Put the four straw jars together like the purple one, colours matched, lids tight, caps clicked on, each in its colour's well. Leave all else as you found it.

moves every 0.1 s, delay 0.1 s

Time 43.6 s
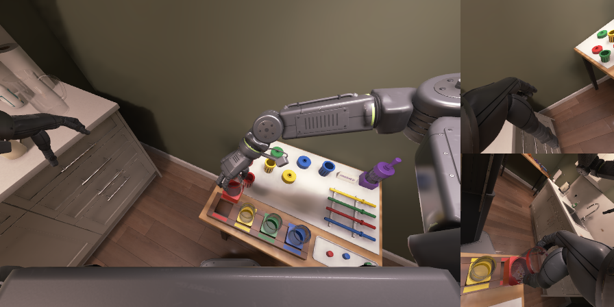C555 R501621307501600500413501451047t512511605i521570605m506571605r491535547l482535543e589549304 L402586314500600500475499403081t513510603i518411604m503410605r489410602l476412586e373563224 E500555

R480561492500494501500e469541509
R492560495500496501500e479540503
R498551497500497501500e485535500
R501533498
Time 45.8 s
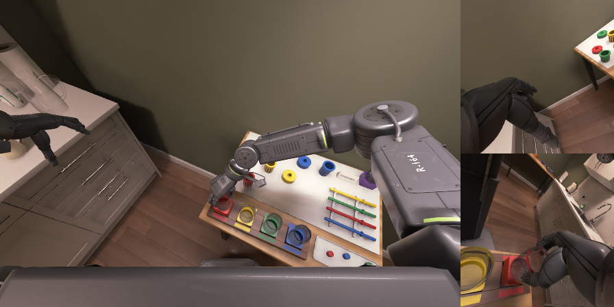C555 R494646304500600500416500446047t514511605i520571605m505571605r491536547l482535543e576566308 L403586314500600500475500403081t513510603i518411604m503410605r489410602l476412586e373563224 E500555

R501520499
R501515499
hold
hold
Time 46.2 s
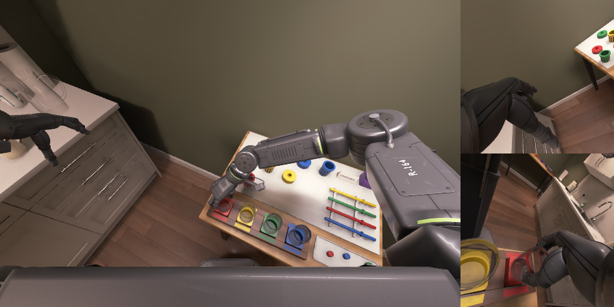C555 R495653304500600500415500447047t514511605i520570605m505571605r491536547l482535543e575570307 L403586314500600500475500403081t513510603i518411604m503410605r489410602l476412586e373563224 E500555

hold
Rt501537488
hold
Rt500529492i498485498m500485497
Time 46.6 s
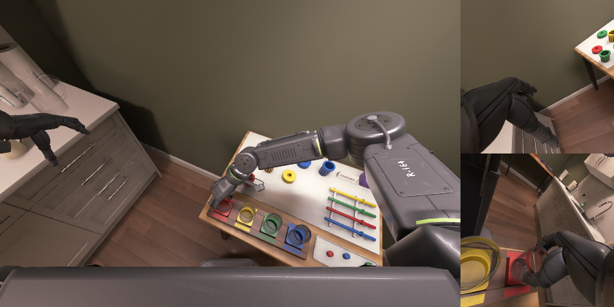C555 R495654304500600500415500447047t513511605i520570605m505571605r491536547l482535543e575571307 L402586314500600500475500403081t513510603i518411604m503410605r489410602l476412586e373563224 E500555

Rt501510499i499495500m500494500
R501500499500499500500t502500500i500501500m500501500
Rt502499500i500502500
R501500499500500500500t501499500i500502500m500502500
Rt501499500i500502500m500502500
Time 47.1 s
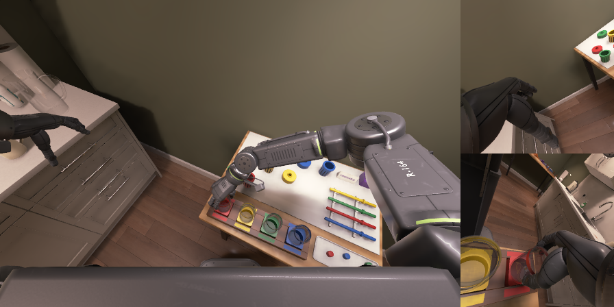C555 R495654304500600500416500447050t513509605i520572605m504573606r491536547l482535543e575571307 L402586314500600500475500403081t513510603i518411604m503410605r489410602l476412586e373563224 E500555

R501497499500500500500t500495500i500505500m500506500r500499501l500500501
R501487499t500487499i500510500m500510500r500500503l500499503
R501475499t499485499i500511500m501514499r500498505e503481504
R501468499501501500500t499490500m501509500r500499503l501498504
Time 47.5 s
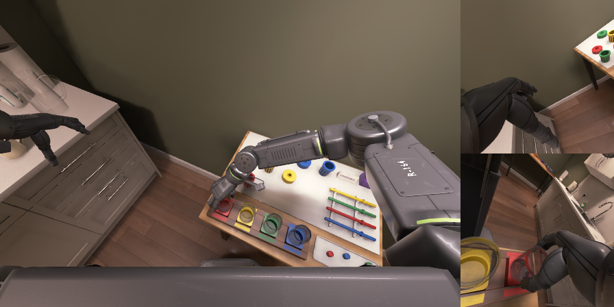C555 R495652304500600500416500446067t513501604i520580606m505581606r492536549l481534545e575571307 L403586314500600500475500403081t513510603i518411604m503410605r489410602l476412586e373563224 E500555

R501467498m501503500r500498503l500500503
R501476498i500499500m500498500r500499503
Rt500501500m500497500r500499503l500500501
R501494499l500500501
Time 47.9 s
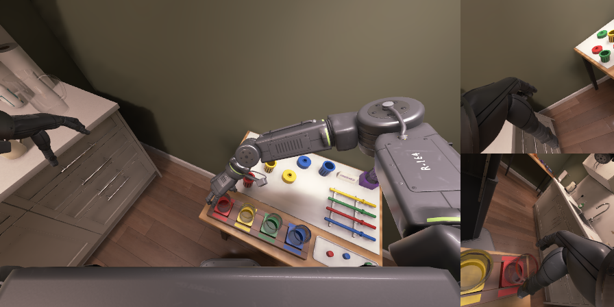C555 R495643304500600501415501447079t512494604i520584606m505586605r492534553l481534548e577563308 L403586314500600500475500403081t513510603i518411604m503410605r489410602l476412586e373563224 E500555

Rr500500502
hold
Rl501499501
B499500499
B492503495
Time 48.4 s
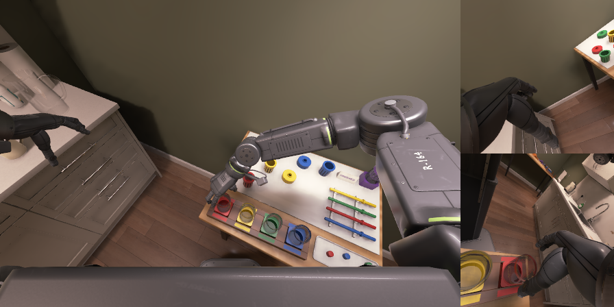C555 R495642304500600501415501447077t513494604i520584605m505584605r492533556l482533549e577563308 L402586314500600500475499403081t513510603i518411604m503410605r489410602l476412586e373563224 E500555

B481508489
B475510485
B480508488
hold
